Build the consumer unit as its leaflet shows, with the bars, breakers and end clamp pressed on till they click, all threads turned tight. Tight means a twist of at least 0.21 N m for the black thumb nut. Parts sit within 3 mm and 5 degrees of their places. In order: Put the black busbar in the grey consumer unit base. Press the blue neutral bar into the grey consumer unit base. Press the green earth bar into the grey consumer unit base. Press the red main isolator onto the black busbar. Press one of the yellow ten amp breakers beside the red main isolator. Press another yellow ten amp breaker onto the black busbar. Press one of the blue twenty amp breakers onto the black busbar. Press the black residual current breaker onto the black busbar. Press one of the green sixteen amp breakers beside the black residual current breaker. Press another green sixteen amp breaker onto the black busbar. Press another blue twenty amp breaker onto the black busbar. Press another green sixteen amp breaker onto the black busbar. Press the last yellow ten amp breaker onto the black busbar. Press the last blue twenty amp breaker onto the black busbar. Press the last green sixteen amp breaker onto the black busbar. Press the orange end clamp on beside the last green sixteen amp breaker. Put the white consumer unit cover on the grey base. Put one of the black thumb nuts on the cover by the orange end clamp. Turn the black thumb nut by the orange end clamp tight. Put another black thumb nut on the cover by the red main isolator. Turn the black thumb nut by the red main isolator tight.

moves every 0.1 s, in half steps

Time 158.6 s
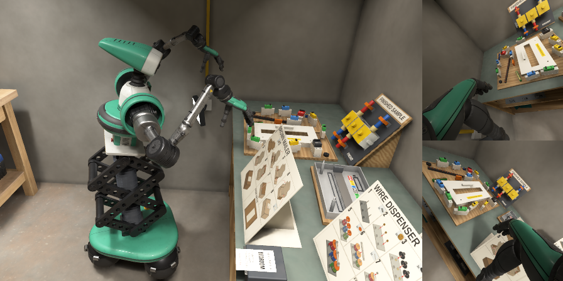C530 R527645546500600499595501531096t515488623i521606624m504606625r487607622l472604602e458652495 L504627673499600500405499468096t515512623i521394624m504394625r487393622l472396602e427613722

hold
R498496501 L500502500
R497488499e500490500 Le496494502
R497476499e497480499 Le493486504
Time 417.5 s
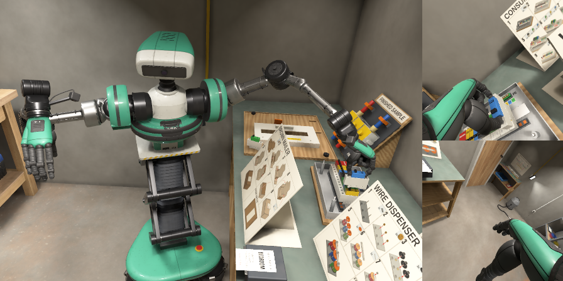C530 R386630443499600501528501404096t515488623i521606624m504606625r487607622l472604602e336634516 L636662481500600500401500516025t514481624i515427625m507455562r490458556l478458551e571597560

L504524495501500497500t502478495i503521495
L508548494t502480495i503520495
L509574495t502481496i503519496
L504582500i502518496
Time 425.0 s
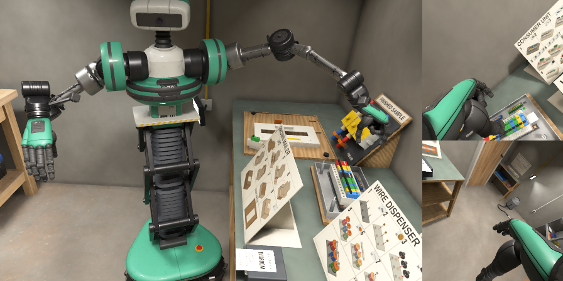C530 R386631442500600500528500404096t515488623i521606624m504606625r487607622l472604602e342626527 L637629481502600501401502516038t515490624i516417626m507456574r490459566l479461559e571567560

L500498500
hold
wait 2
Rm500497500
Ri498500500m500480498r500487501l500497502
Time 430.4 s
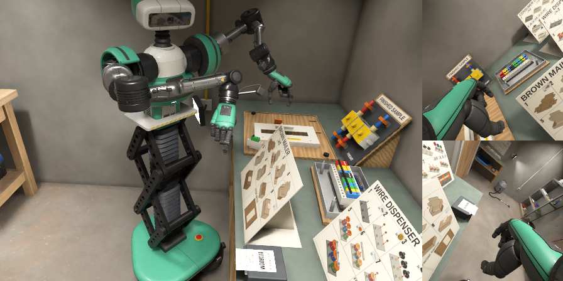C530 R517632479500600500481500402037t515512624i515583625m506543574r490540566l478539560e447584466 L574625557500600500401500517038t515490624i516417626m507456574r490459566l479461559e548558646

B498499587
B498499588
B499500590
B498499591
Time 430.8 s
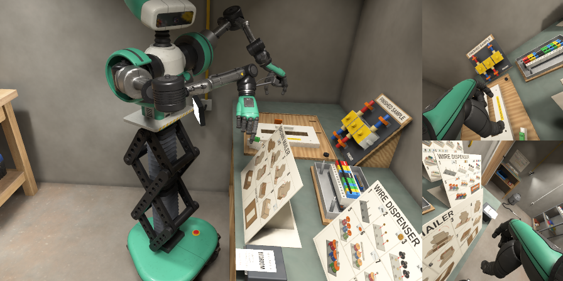C530 R536632496500600500503500400037t515512624i515583625m506543574r490540566l478539560e473584469 L574625584500600500400500495038t515490624i516417626m507456574r490459566l479461559e526558668

B498499591
B498499591
B499500590
B499499589
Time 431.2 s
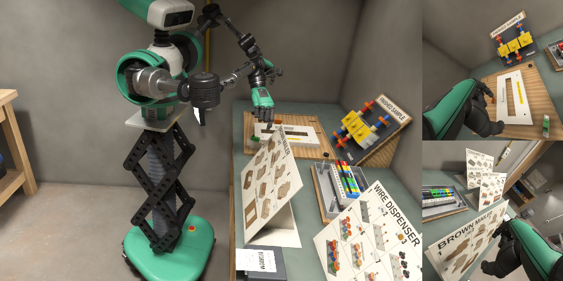C530 R554632524500600500531500405037t515512624i515583625m506543574r490540566l478539560e499584478 L566625619500600500406500467038t515490624i516417626m507456574r490459566l479461559e499558684

B498499588
B498499586
B498500583
B499500580
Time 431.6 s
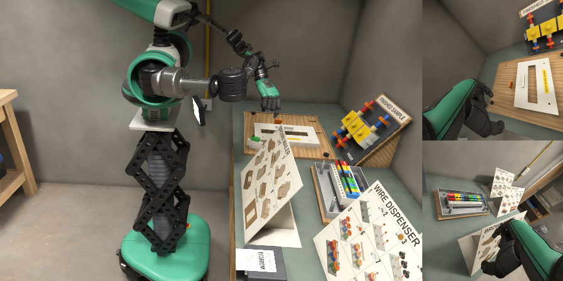C530 R562632551500600500553500415037t515512624i515583625m506543574r490540566l478539560e520584493 L551625646500600500417500445038t515490624i516417626m507456574r490459566l479461559e471558692

B499500577
B499499573
B498499568
B498499563
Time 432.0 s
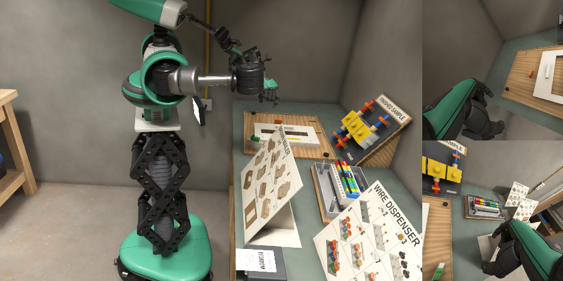C530 R565632575499600500570500428037t515512624i515583625m506543574r490540566l478539560e535584509 L533625665500600500430500429038t515490624i516417626m507456574r490459566l479461559e445558694

B499500559
B499500554
B499500548
B499499541
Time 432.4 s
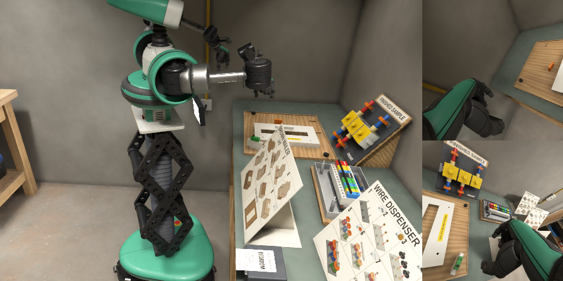C530 R562632592500600500580500440037t515512624i515583625m506543574r490540566l478539560e544584523 L517625677500600500442500419038t515490624i516417626m507456574r490459566l479461559e426558692

B500499535
B500500529
B500500523
B499500516
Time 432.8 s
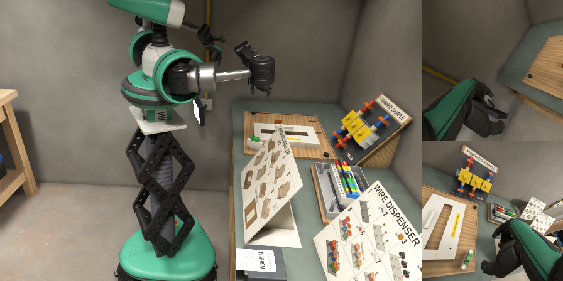C530 R561632601500600500585500447037t515512624i515583625m506543574r490540566l478539560e548584531 L509625682500600500449500414038t515490624i516417626m507456574r490459566l479461559e416558689

B499500510
hold
hold
hold
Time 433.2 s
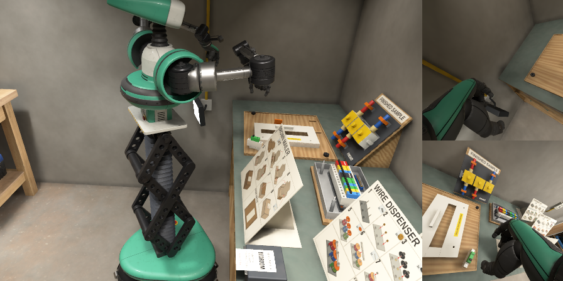C530 R559632604500600500586500449037t515512624i515583625m506543574r490540566l478539560e548584533 L506625683500600500451500413038t515490624i516417626m507456574r490459566l479461559e413558689

hold
hold
hold
R498516483e500494487
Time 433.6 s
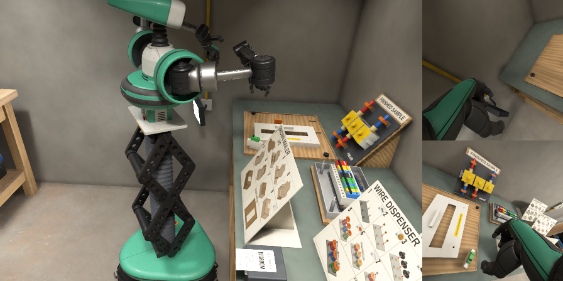C530 R560632604500600500586500449037t515512624i515583625m506543574r490540566l478539560e548584533 L506625683500600500451500413038t515490624i516417626m507456574r490459566l479461559e413558689

R497538468e501488470
R498576465e500482473
R499608471e500496491
R500626482e502520504
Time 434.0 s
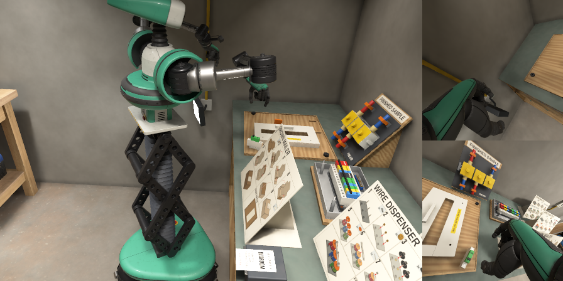C530 R559646598500600500586500449037t515512624i515583625m506543574r490540566l478539560e548582529 L506624683500600500451500413038t515490624i516417626m507456574r490459566l479461559e413557689

R499634489e503546514
R499632494e503560514
R498620496e499560521
R498600496e498560510
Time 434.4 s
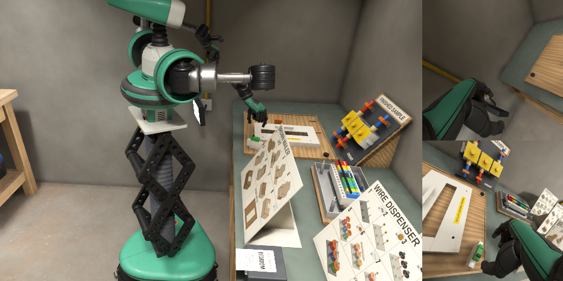C530 R559672596499600500586500449037t515512624i515583625m506543574r490540566l478539560e549593532 L506625683500600500451500413038t515490624i516417626m507456574r490459566l479461559e413558689

R499568498501498497500
R499536498
hold
R500500500
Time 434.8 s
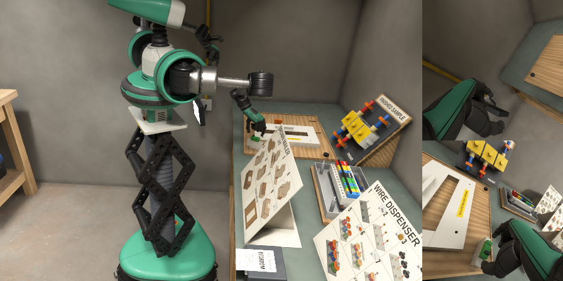C530 R559682596500600500586500449037t515511624i515583625m506543574r490540566l478539560e548599533 L506625683500600500451500413038t515490624i516417626m507456574r490459566l479461559e413558689

hold
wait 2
R502510495
R503522492
R503532492
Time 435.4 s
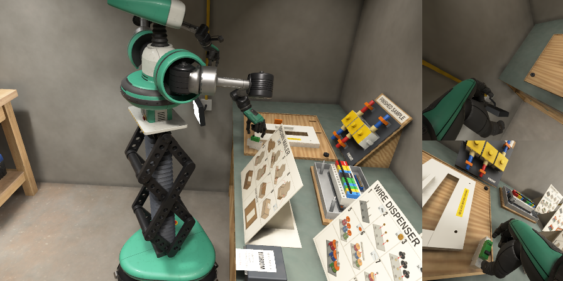C530 R559684595500600500586500449037t515511624i515583625m506543574r490540566l478539560e548600533 L506625683500600500451500413038t515490624i516417626m507456574r490459566l479461559e413558689

R501532497
R500522500
hold
hold
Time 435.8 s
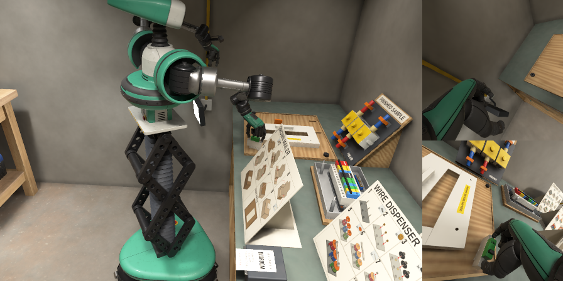C530 R560688595500600500586500449037t515511624i515583625m506543574r490540566l478539560e548602533 L506625683500600500451500413038t515490624i516417626m507456574r490459566l479461559e413558689

hold
Rt500506500i500494500
Ri500489500
Rt500506500i500495500
Rt500504500i500495500
Rt500499500i501500500
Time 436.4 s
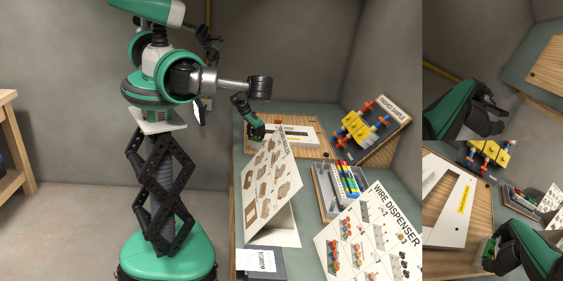C530 R560688595500600500586500449027t515517624i515576625m506543574r490540566l478539560e548602533 L506625683500600500451500413038t515490624i516417626m507456574r490459566l479461559e413558689

Rt501518497i502480496m500500499r500500498l501500499
Rt504538488i506462486m500500497r500500497l501500497
Rt506552476i508451474
Rt505547480i509455478m500500497r500500497l501500497
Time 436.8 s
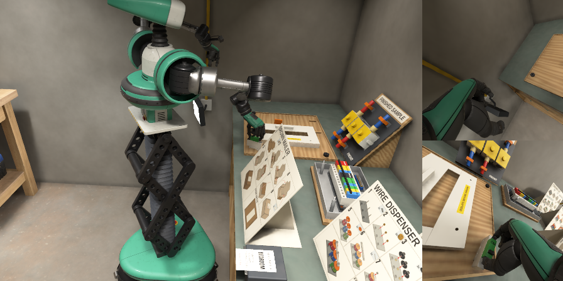C530 R560688595500600500586500449023t516520624i514573625m506543572r490540564l479539557e548602533 L506625683500600500451500413038t515490624i516417626m507456574r490459566l479461559e413558689

Rt504543483i508457481m500500497r500500497l501501497
Rt502534488i506461486m500500497
Rt501528492i505467490m500500497r500500497l500500498
R500486500t501521495i503474493m500500497l500500498
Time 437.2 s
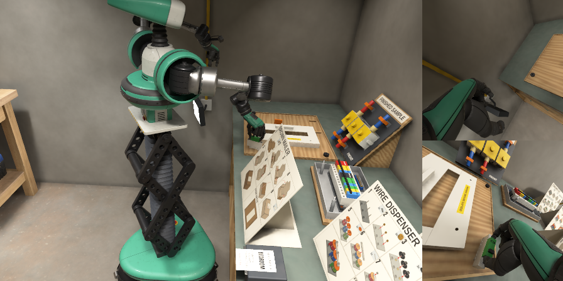C530 R560688595500600500586500449023t515521624i517574625m506543568r490540561l479540555e548602533 L506625683500600500451500413038t515490624i516417626m507456574r490459566l479461559e413558689

R500462500t501516497i501480496m500500497r500501497l500500498
R502428499t501513498i501485497m500500497r500501497l500501498e506460481
R504396495t502510498i501489498m500500497e506444477
R525392478t502509499i501491499m500501498r500501498l500501499e505438457
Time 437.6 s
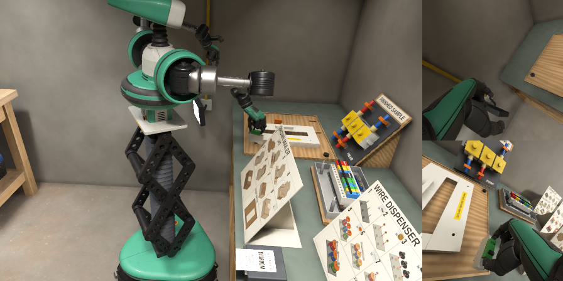C530 R560676595501600500586500450025t514518624i515573625m506543564r490541557l479540552e549595530 L506625683500600500451500413038t515490624i516417626m507456574r490459566l479461559e413558689

R558414450498496501500t501512498i501489498l500501499
R588446426498494501500t501518497i502483497r500502500
R602470414500492500500t501522495i502479494m500501500r499502500
R606486408500492500500e484484412
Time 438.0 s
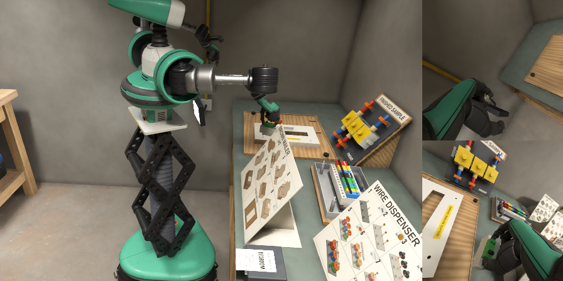C530 R575663582500600500588500453025t515518624i515573626m506545563r490542557l478541551e548588513 L506625683500600500451500413038t515490624i516417626m507456574r490459566l479461559e413558689

R605494406500490500500t501520496i502480495r500501499
R602496405499490498500t501519496i502482496
R599500403499492498500i503482496m500500499r500500499
R597498399499492498500t501518496i503483496e476502440
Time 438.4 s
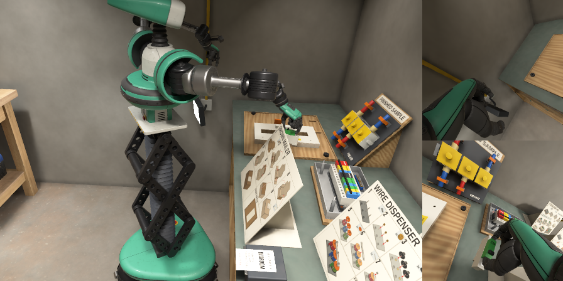C530 R596662563500600500591500458026t515518624i514573625m506545563r490543556l478541551e543588498 L506625683500600500451500413038t515490624i516417626m507456574r490459566l479461559e413558689

R593498396500492500500t501517497e475500446
R589498392499490498500i502483496e475502452
R582498388499490498500t501518496i502482496e475506455
R576498385499490498500e474506457
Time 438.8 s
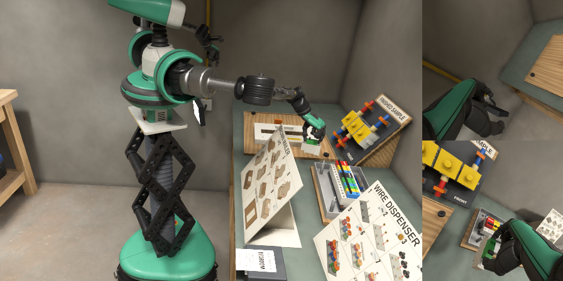C530 R614662541499600499594500465026t515518624i515573625m506545562r490543556l478541551e538588488 L506625683500600500451500413038t515490624i516417626m507456574r490459566l479461559e413558689

R569498380502490499500e476510463
R562498374499490498500e475508464
R554498372499490498500e474506466
R544498370499488498500e478508471
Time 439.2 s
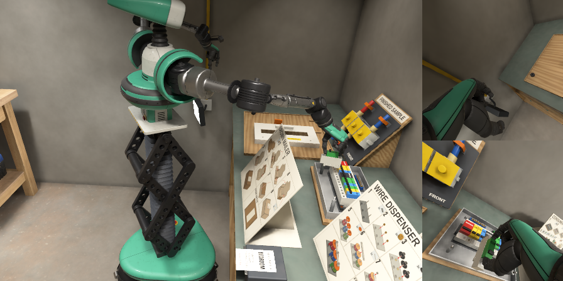C530 R627662516499600500596501472025t515518624i515573625m506545562r490543556l478541551e533590481 L506625683500600500451500413038t515490624i516417626m507456574r490459566l479461559e413558689

R535498366499488498500e479508472
R528496365499488498500
R521498366499490498500
R516498382499490498500
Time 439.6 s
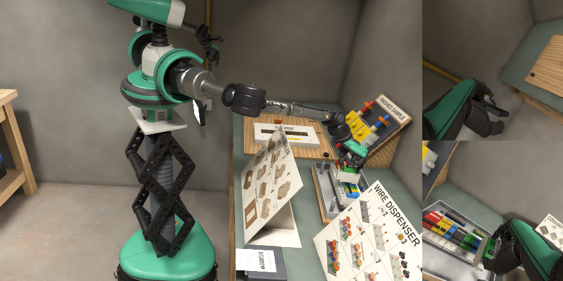C530 R633662489500600500598500480025t515518624i515573625m506545562r490543556l478541551e529591476 L506625683500600500451500413038t515490624i516417626m507456574r490459566l479461559e413557689

R510498410499492498500
R506496445
R502498477
hold
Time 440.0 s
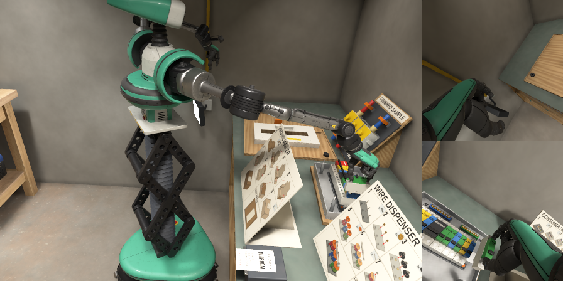C530 R634662476500600500599500483025t515518624i515573625m506545562r490543556l478541551e529593475 L506625683500600500451500413038t515490624i516417626m507456574r490459566l479461559e414557689

R501498502
hold
hold
R504522500501502502500
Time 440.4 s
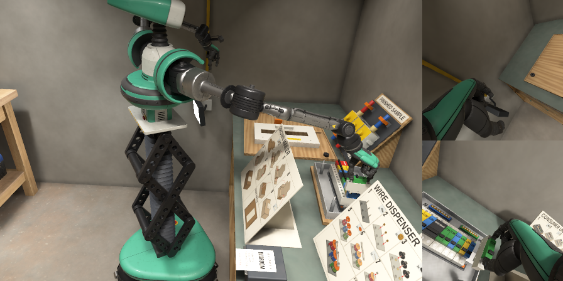C530 R635662476500600500599500483025t515518624i515573625m506545562r490543556l478541551e529593475 L506625683500600500451500413038t515490624i516417626m507456574r490459566l479461559e414557689

R507546501503504501500
R507568501503502501500
R504576503
R502568504
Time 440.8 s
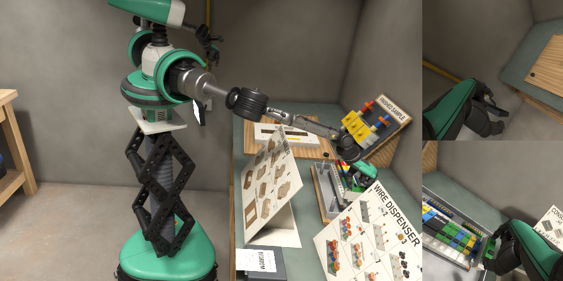C530 R636674477499600502598501482025t515518624i515573625m506545562r490543556l478541551e533597480 L506625683500600500451500413038t515490624i516417626m507456574r490459566l479461559e414557689

R500550504
R499532503
R499522503
hold
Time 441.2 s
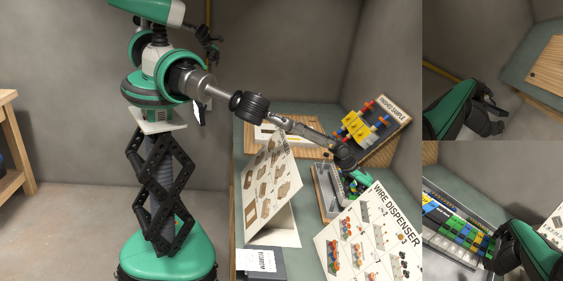C530 R636683477499600502598501482025t515518624i515573625m506545562r490543556l478541551e535601483 L506625683500600500451500413038t515490624i516417626m507456574r490459566l479461559e414557689

R500502500
hold
hold
R500516500e508504512
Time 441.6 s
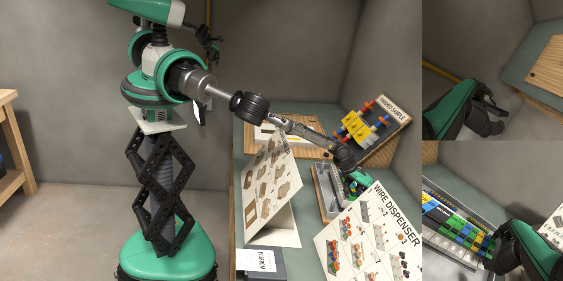C530 R636684477499600502598501482026t515518624i515573625m506545562r490543556l478541551e535602484 L506625683500600500451500413038t515490624i516417626m507456574r490459566l479461559e414557689

R500534500
R498540501
R498546501t503526495i503478494
R500544500t503530493i504472491
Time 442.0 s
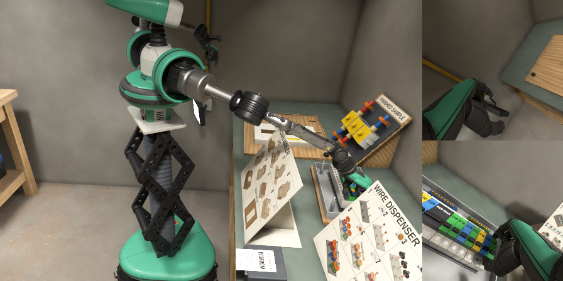C530 R636685477501600502598500481025t514518624i515572625m506545562r490543556l478541551e536604487 L504625684501600500451500413038t515490624i516417626m507456574r490459566l479461559e413558689

R500538500t503532492i504469490
R500512500t503533491
R499488498t504532492
R499482498t504529493i505472491
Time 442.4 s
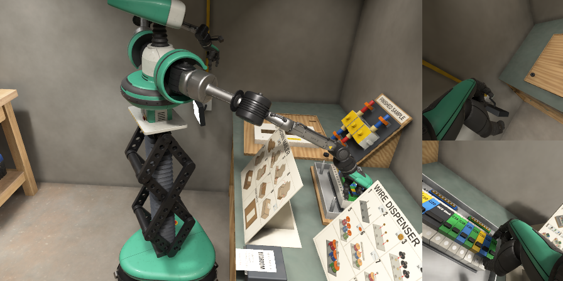C530 R636685477499600502598502482025t514518624i514571625m506545562r490543556l478541551e536602485 L506625683500600500451500413038t515490624i516417626m507456574r490459566l479461559e413558689

Rt503524495i504477494
Rt502519496i503484496
Rt500515497i501488497
Rt500509498i501491498
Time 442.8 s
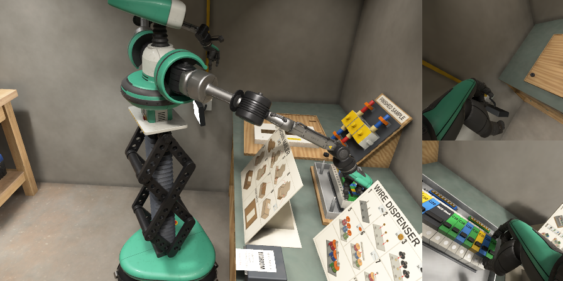C530 R636684477499600501598501482026t515518624i515573626m506545562r490543556l478541551e535601484 L506625683500600500451500413038t515490624i516417626m507456574r490459566l479461559e413558689

Rt500503500i500496500
Rt500499500i500499500
Rt500499500i500501500
Rt500499500i500501500
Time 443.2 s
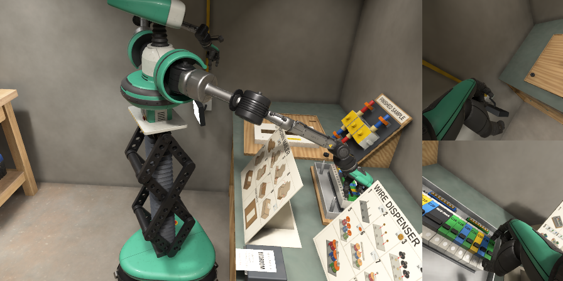C530 R636683477500600502598501482029t515516625i515574626m506545562r490543556l478541551e535601484 L506625683500600500451500413038t515490624i516417626m507456574r490459566l479461559e413558689

Rt500498500i500502500
Rt500496500i500505500m500499502r500499501l500499501
Rt501494500i501509500m500499506r500499502l501498503
Rm500500507r500498506l501498505
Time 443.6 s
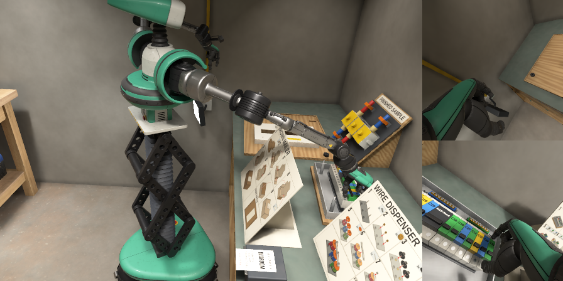C530 R636683477499600502598501482036t515511625i515581626m506544566r490542558l478540553e535601484 L506625683500600500451500413038t515490624i516417626m507456574r490459566l479461559e413558689

Rt500498500i500504500m500500506r500499504
Rm500500506
Rr500498503l500500502
R500496500t500501500r500498503
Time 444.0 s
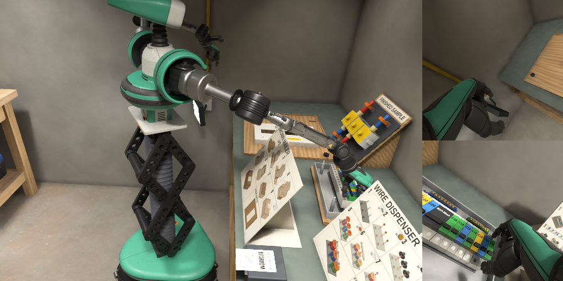C530 R636683477499600502598501482039t515510625i515583626m506544573r490540562l479539557e535601484 L506625683500600500451500413038t515490624i516417626m507456574r490459566l479461559e413558689

R501476502m500500501r500499503l500500502
R499448507500502500500r500500502
R495418525503508501500m500500501l500500502
R491402547503516501500r500501501
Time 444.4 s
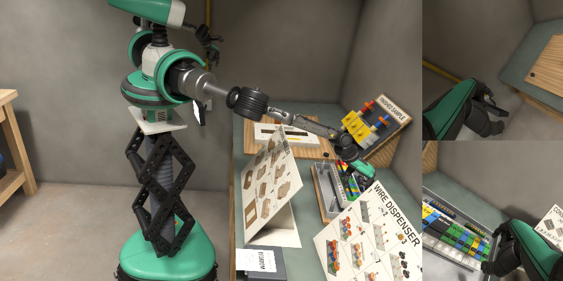C530 R635671480499600502598501478038t515511625i515583626m506544574r490539565l478539559e533596480 L506625683500600500451500413038t515490624i516417626m507456574r490459566l479461559e413558689

R484422582504528500500r500501501
R481456613506538499500e504470503
R477484631508546498500e522478525
R478494637507548496500l501500500e529484539
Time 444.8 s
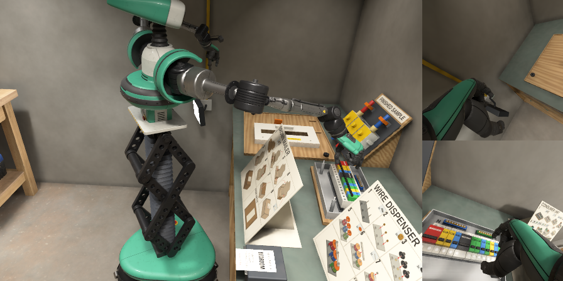C530 R631662503502600506588501453038t515511625i515583626m506544574r490540566l478539559e532590479 L506625683500600500451500413038t515490624i516417626m507456574r490459566l479461559e413558689

R474502639507548496500e539490554
R474502639507548496500e545492571
R475500636507546496500e546492582
R477500631506544495500e545494592
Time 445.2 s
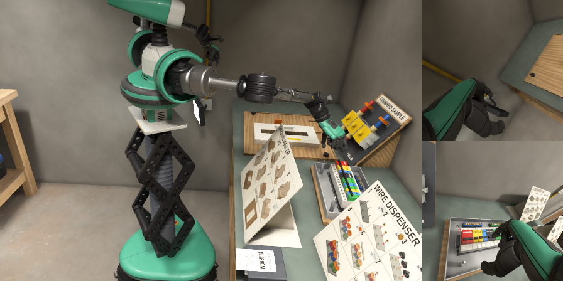C530 R627662530508599508568500427038t515511625i515583626m506544574r490540566l479539559e541588492 L506625683500600500451500413038t515490624i516417626m507456574r490459566l479461559e414557689

R480502607504536495500e536502583
R487500576503526496500
R492500538502514499500
hold
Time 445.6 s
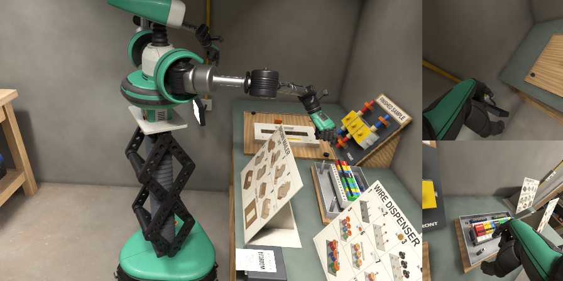C530 R625662544512599508555500417038t515511625i515583626m506544574r490540566l479539559e546588505 L506625683500600500451500413038t515490624i516417626m507456574r490459566l479461559e414557689

R499500498
R499500498
hold
B500500506
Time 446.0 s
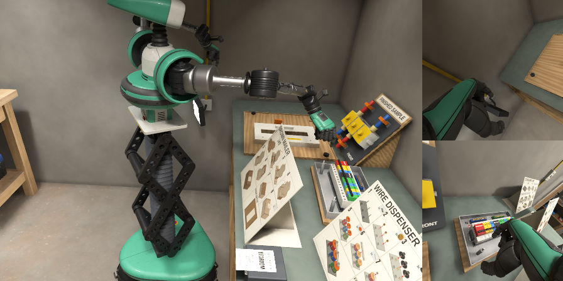C530 R624663543512599508555500417038t515511625i515583626m506544574r490540566l479539559e546588505 L506625683500600500451500413038t515490624i516417626m507456574r490459566l479461559e414557689

B500500518
B500500532
B500500544
B500500554
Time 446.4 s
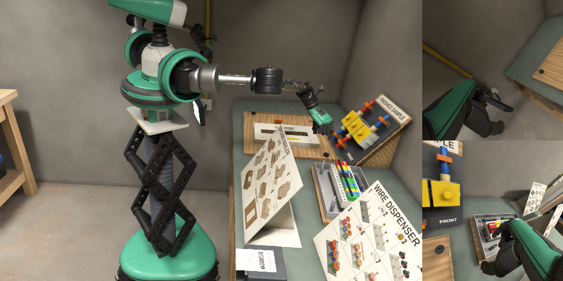C530 R626663557511599509562500421038t515511625i515583626m506544574r490540566l479539559e551588513 L497625687500600500458500409038t515490624i516417626m507456574r490459566l479461559e405557686

B500500564
B500499572
B501499578
B501500581
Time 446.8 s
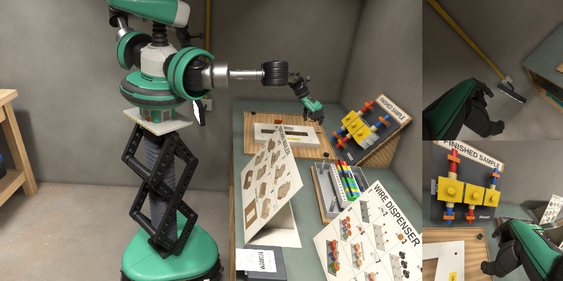C530 R626662598509599511578500437038t515511625i515583626m506544574r490540566l479539559e561588534 L471625695500600500479500402038t515490624i516417626m507456574r490459566l479461559e384558675

B500500582
B500500581
B500500578
B500500572
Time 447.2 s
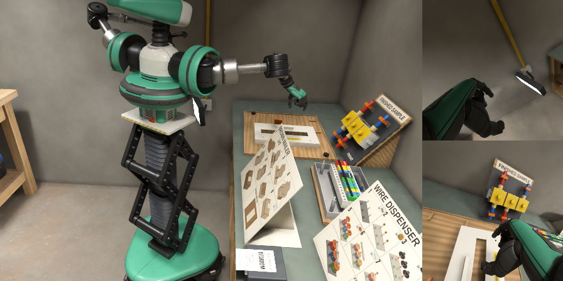C530 R616663637506599512590500456038t515511625i515583626m506544574r490540566l479539559e567588561 L443625698500600500502500400038t515490624i516417626m507456574r490459566l479461559e362558658

B500500563
B500499553
B500500542
B500500530
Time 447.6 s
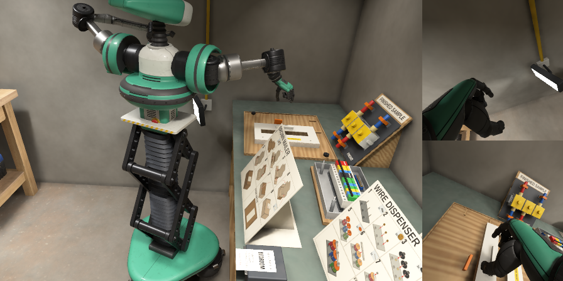C530 R605663660504599513595500470038t515511625i515583626m506544574r490540566l479539559e568588580 L425625695500600500516500401038t515490624i516417626m507456574r490459566l479461559e350558643

B501500517
hold
hold
hold
